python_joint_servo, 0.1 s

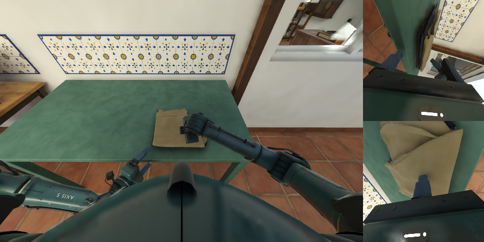R joints 41 20 -64 105 21 -87 -33, 475 -28 890, 49 10 -86, -85 -14 -50, 0. L joints 50 56 -125 117 -69 -64 35, 355 153 855, 86 -46 -23, 20 -12 97, 99. Torso joints 455. Base. Head 0 48. Camera 108 0 1382, 67 0 -74, 0 -100 0
right.servo_j([0.709, 0.343, -1.110, 1.832, 0.365, -1.515, -0.584])
right.gripper.move(0.000)
left.servo_j([0.868, 0.969, -2.176, 2.047, -1.209, -1.110, 0.608])
left.gripper.move(0.099)
torso.move(0.455)
base.move(0.000, 0.000, 0.000)
head.move(0.002, 0.838)

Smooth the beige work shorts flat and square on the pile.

right.servo_j([0.707, 0.343, -1.111, 1.827, 0.362, -1.509, -0.585])
